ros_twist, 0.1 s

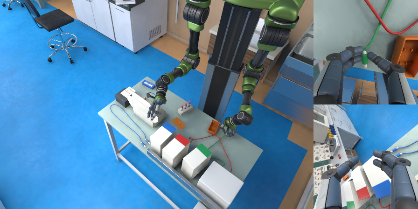R 598 -221 1153, 78 0 -63, -50 -61 -62, 30, tips 0 -24 145, 12 24 147, -12 23 147. L 285 213 895, -1 5 -100, -6 -100 -5, 8, tips 0 11 143, 12 -13 145, -12 -14 146. Base. Camera 1249 206 2206, -55 -33 -77, -51 86 0

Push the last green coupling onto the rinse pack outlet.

right_twist: {linear: {x: 0.000, y: 0.000, z: 0.000}, angular: {x: 0.00, y: 0.00, z: 0.00}}
right_gripper: {position: 0.030}
right_thumb: {thumb_x: 0.000, thumb_y: 0.000, thumb_z: 0.000}
right_index: {index_x: 0.000, index_y: 0.000, index_z: 0.000}
right_middle: {middle_x: 0.000, middle_y: 0.000, middle_z: 0.000}
left_twist: {linear: {x: 0.018, y: -0.002, z: 0.062}, angular: {x: 0.07, y: -0.21, z: -0.65}}
left_gripper: {position: 0.000}
left_thumb: {thumb_x: 0.000, thumb_y: -0.014, thumb_z: -0.010}
left_index: {index_x: 0.000, index_y: 0.009, index_z: -0.004}
left_middle: {middle_x: 0.000, middle_y: 0.017, middle_z: -0.008}
cmd_vel: {linear: {x: 0.000, y: 0.000}, angular: {z: 0.00}}
